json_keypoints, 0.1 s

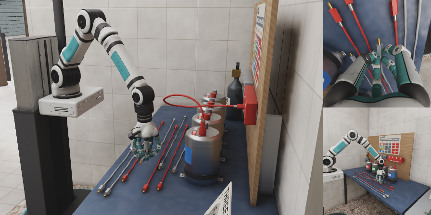R 550 -266 74, 5 0 -100, -34 94 -2, 5, tips 0 -10 150, 26 -4 146, 11 16 148, -1 -1 146, -16 -5 141. Base. Camera 868 -1380 635, -21 93 -29, 97 23 0
{"arm": {"points": [544.4, -265.9, 193.6, 554.4, -278.1, 74.0, 546.1, -254.7, 73.5], "thumb": [0.0, -10.4, 150.4], "index": [25.9, -3.5, 146.4], "middle": [10.5, 15.9, 147.7], "ring": [-1.3, -1.0, 145.6], "little": [-16.0, -5.0, 141.3]}, "base": [0.0, 0.0, 0.000]}

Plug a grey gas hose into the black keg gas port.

{"arm": {"points": [544.3, -265.9, 190.6, 553.5, -275.8, 70.9, 546.8, -256.9, 70.5], "thumb": [0.0, 8.9, 139.5], "index": [10.1, -3.2, 139.4], "middle": [0.5, 0.6, 137.6], "ring": [6.8, -9.2, 138.6], "little": [-15.0, -4.4, 140.7]}, "base": [0.1, 0.0, 0.000]}
